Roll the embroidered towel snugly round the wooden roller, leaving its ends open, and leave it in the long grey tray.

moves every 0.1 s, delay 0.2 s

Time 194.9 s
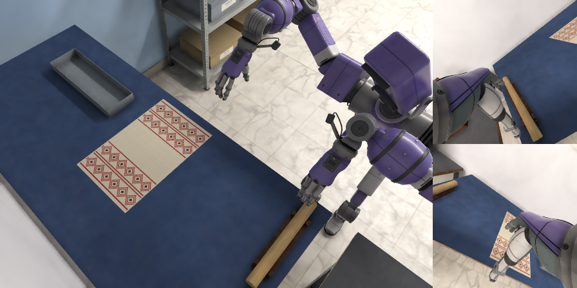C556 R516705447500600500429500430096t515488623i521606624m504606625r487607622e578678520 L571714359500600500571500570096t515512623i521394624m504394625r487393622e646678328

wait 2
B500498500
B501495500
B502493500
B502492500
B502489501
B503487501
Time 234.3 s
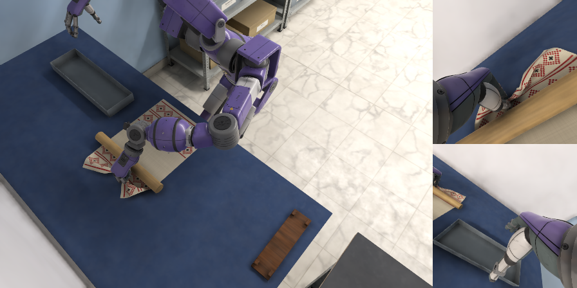C556 R371705528500600500432500427096t515488623i521606624m504606625r487607622e429678604 L414772396500600500567500574000t515460625i517447626m506456572r490459564e506713406

L501495501m500500497r500500497
L501488502m500500497r500500497e501490500
L502484502t501487496m500500497r500499497
L502487502m500500497r500499497
L501491501m500500497
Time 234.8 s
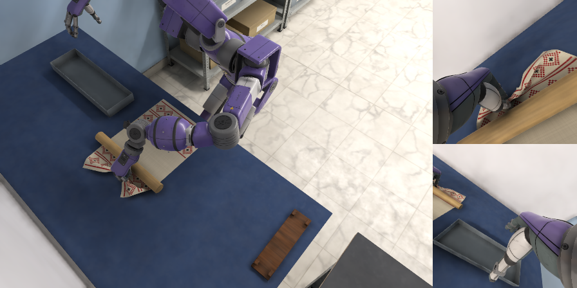C556 R371705528500600500432500427096t515488623i521606624m504606625r487607622e429678604 L415768396500600500567500574000t515461625i517448626m506456567r490459559e507710406

L500495500r500499498
Lm500499498
Lr500499499
hold
hold
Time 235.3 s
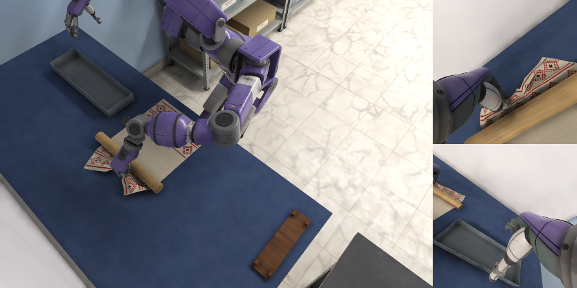C556 R371705528500600500432500427096t515488623i521606624m504606625r487607622e429678604 L415765397500600500567500574000t515461625i517447626m506455563r490457555e507709405

L502499502
L505497505
L509493510
L513491515
L517492518
L519494521e514492496
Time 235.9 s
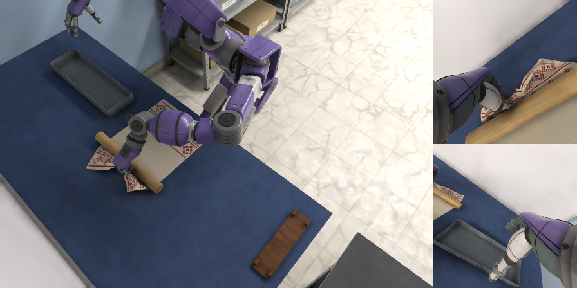C556 R371705528500600500432500427096t515488623i521606624m504606625r487607622e429678604 L419762401500600500567500574000t515461625i517447626m506455563r490457555e510707404

L520496523
L521499523
L521502523
L520505523
L520508522e508501498
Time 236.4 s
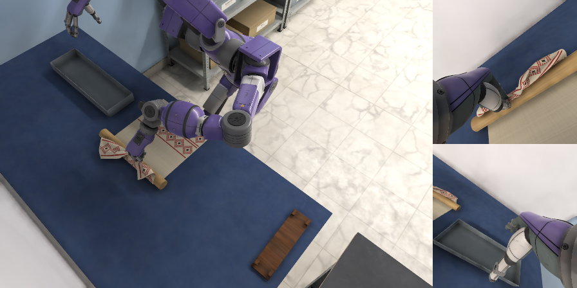C556 R371705529500600500432500427096t515488623i521606624m504606625r487607622e429678604 L430761413499600500567501574000t515461625i517447626m506455563r490457555e517706402

L520511522e505502499
L518512521500500500500e504503499
L517514519
L513511514
L510509510
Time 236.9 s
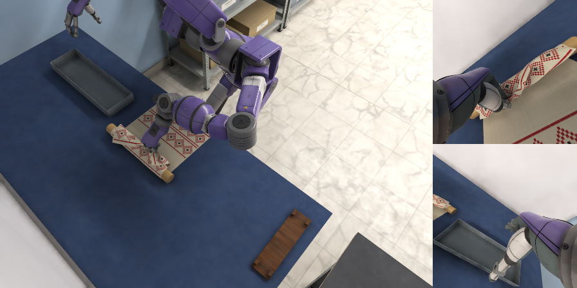C556 R371705529500600500432500427096t515488623i521606624m504606625r487607622e429678604 L440766424499600500567501574000t515461625i517447626m506455563r490457555e520707402

L505505506
L502503503
hold
hold
hold
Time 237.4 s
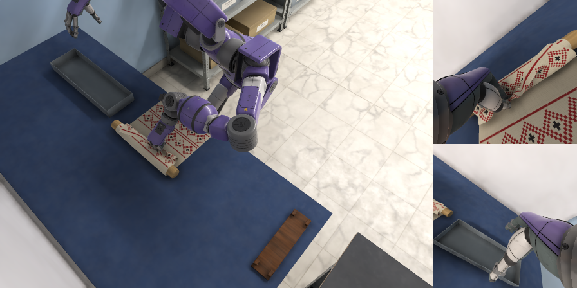C556 R371705528500600500432500427096t515488623i521606624m504606625r487607622e429678604 L444770428500600500567500574000t515461625i517447626m506455563r490457555e521709401

hold
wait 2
Lt501488496
L501499501t500495498i500505498m500501503r500501503
L502499502t500506499i499493499m500502507r500501505
L503497503t500512499i498486499m500501507r500504507
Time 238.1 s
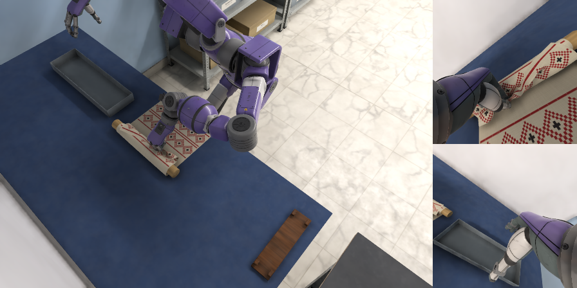C556 R371705528500600500432500427096t515488623i521606624m504606625r487607622e429678604 L444769428500600500567500574000t515461625i517447626m506455563r490458556e521709401

L504492504t500513500i498485500r500502507
L503486505t500508500i499490500m500500502r500501506
L498479505498500501500i500497500m500500502r500499503
L493474506497500503500m500500502e492485503
L489475506496500504500m500500502e489484504
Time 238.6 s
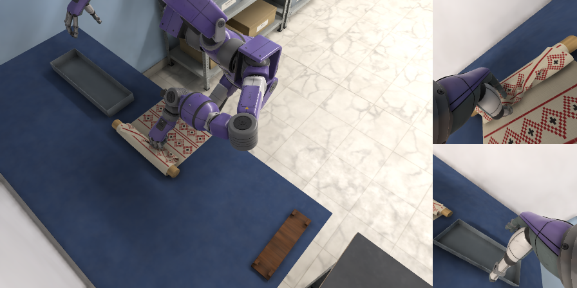C556 R371705528500600500432500427096t515488623i521606624m504606625r487607622e429678604 L445765430499600499567501574013t515473624i515433625m506457571r490460566e521708401

L488479504496500503500m500500502e489486504
L490487503497500503500i500501500m500500502
L494494502
hold
L499499500
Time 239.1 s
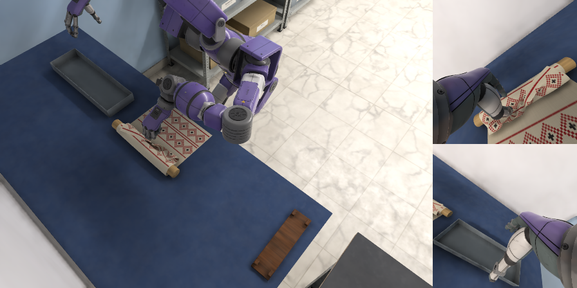C556 R371705528500600500432500427096t515488623i521606624m504606625r487607622e429678604 L439754432493600493567510574013t515473624i515433625m506457574r490460566e516701404

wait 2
Li500499500
Lt515496501i500492501m500500505r500500501
Lt539476492i501463497m498489532r500501516
Lt549457477i504442486m496446551r497475548
Lt534443461i510440474m497403528r493423547
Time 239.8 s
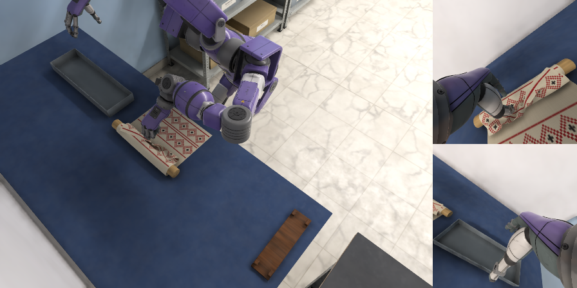C556 R371705528500600500432500427096t515488623i521606624m504606625r487607622e429678604 L439754432493600493567510574014t524471625i515427626m506457578r490460567e515700404

Lt502443456i508466480m500405493r493403515
Lt489464471i507485488r496427485
Lt486484488i503492492
Lt493496499m501495494r500490491
Lt497499501r500495495
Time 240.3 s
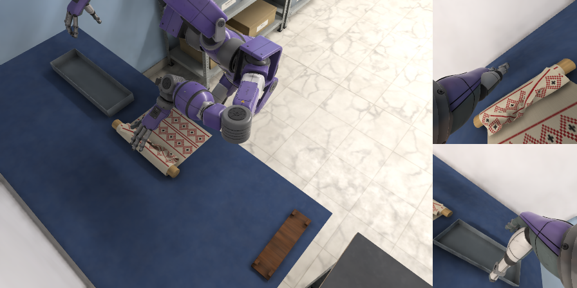C556 R371705528500600500432500427096t515488623i521606624m504606625r487607622e429678604 L439754432493600493567510574028t559398574i526359600m504349605r483362603e515700404

Lt498499500r500496497 B493498502
Lr500498498 B479495506
L501499502r500499499 B465492511
Lr500499499 B454489515
B446487517
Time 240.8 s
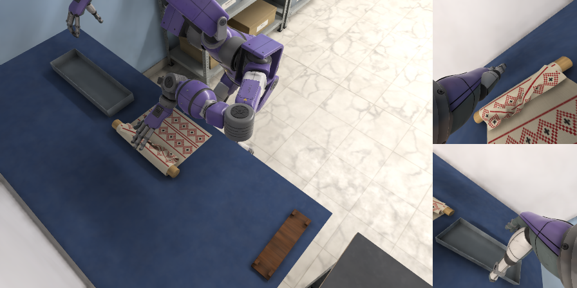C556 R374705533500600500433500426096t515488623i521606624m504606625r487607622e432678610 L445754438494600493566509575029t555396574i526356597m505347602r483356598e522701411

B444486517
B444486517
B448487516
B457490514
B469493510
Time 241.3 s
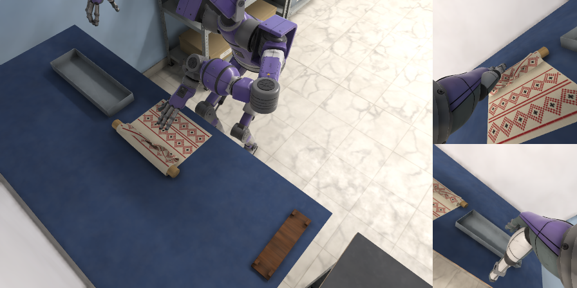C556 R388705550500600500438500422096t515488623i521606624m504606625r487607622e440678627 L464754459494600493561510579029t555396574i526356597m505347602r482355597e540701433

B483496506
hold
hold
hold
hold
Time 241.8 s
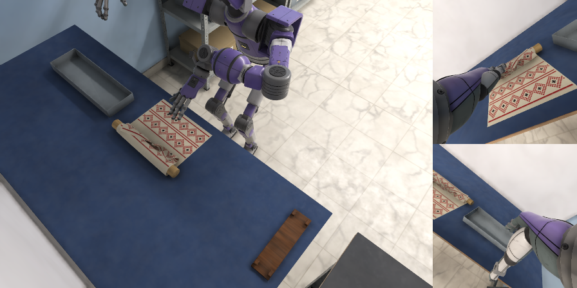C556 R393705556500600500440500420096t515488623i521606624m504606625r487607622e444678638 L471754468494600492559510580029t555396574i526356597m505347602r482355597e550701447

hold
hold
hold
L496501496
L490503491499500501500
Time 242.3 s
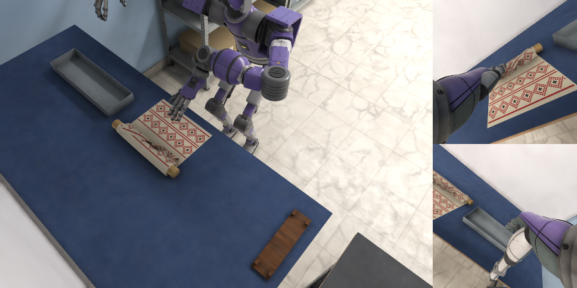C556 R393705556500600500440500420096t515488623i521606624m504606625r487607622e444678638 L471754468494600492559510580029t555396574i526356597m505347602r482355597e550701447

L482505484497501502500
L475507477496502503500
L469509471495502504500e490508501
L464511467495501504500e486508502
L462511465494501504500e483510503
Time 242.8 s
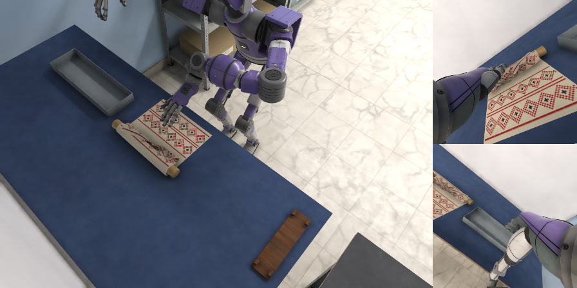C556 R393705556500600500440500420096t515488623i521606624m504606625r487607622e444678638 L462756459491599488560515579029t555396574i526356597m505347602r482355597e548703447

L462511466494502505500e482511504
L462511466494502505500e481513505
L463510466494502505500e478512507
L463511466495502505500e478513508
L463511466495502505500e476515510
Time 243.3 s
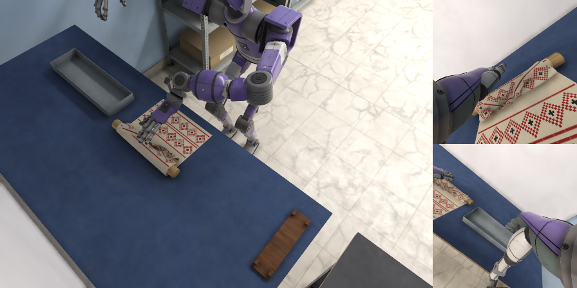C556 R393705556500600500440500420096t515488623i521606624m504606625r487607622e444678638 L439763438482596478561528574029t555396574i526356597m505347602r482355597e535710450

L462512465494502505500e471517514
L463511466494502506500e470517517
L464511468495502506500e467519520
L466513470495501505500e464521527
L473514476496501504500e466521530
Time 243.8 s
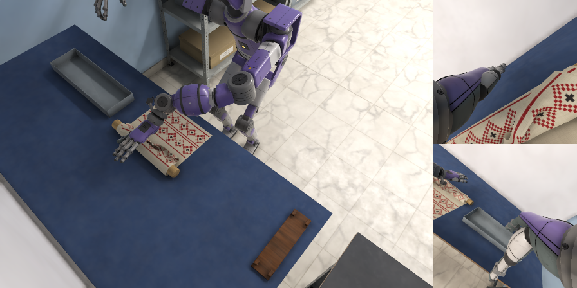C556 R393705556500600500440500420096t515488623i521606624m504606625r487607622e444678638 L418769419473592470561540569029t555396574i526356597m505347602r482355597e519718459

L480515483497501503500e469523533
L489518491497501503500e479522526
L499521501e497518508
L508516509e516512487
L516510517e529508474
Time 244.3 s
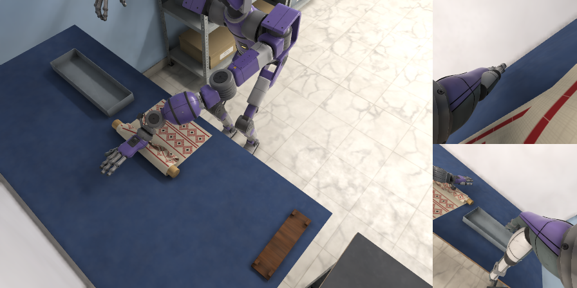C556 R393705557500600500440500420096t515488623i521606624m504606625r487607622e444678638 L409777411469589466560547565029t555396574i526356597m505347602r482355597e507729471

L521504523e535504472
L524501526e534502476
L526501528500500500500e531501480
L526502528e528502484
L526502528e525503488
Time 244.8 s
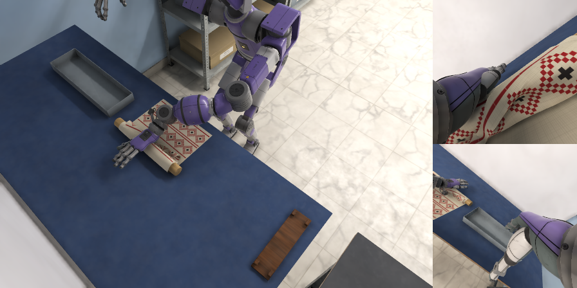C556 R393705557500600500440500420096t515488623i521606624m504606625r487607622e444678638 L421780424468588465559547565029t555396574i526356597m505347602r482355597e524731458

L527503529e523503490
L527503529e520503492
L526503528e518503494
L526503528e517504495
L526502528e515504496
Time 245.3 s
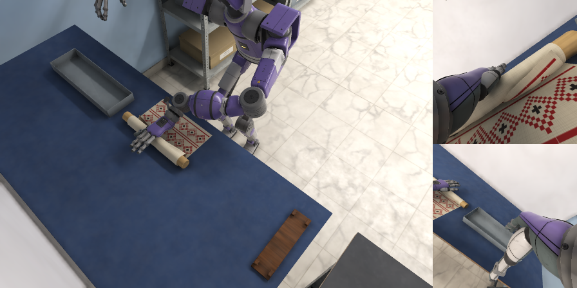C556 R393705556500600500440500420096t515488623i521606624m504606625r487607622e444678638 L435780440468588465559547565029t555396574i526356597m505347602r482355597e537733453

L526502529t501500501e513504497
L526502529e512504498
L526501528e510504499
L526501528t501501500e509505499
L526502528e507506500
